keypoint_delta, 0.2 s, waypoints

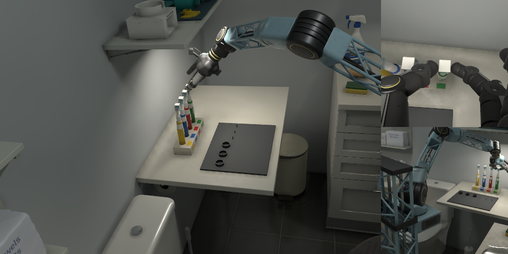R -89 735 1546, -65 74 18, 24 -3 97, 20, tips 0 -23 176, 30 95 176, 0 21 178, -30 95 176. Base. Camera 1800, -6 52 85, 99 12 0

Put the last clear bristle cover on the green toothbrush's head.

R500500500498500492502500508t500495500i500518490m500504500r500519489 B500500500
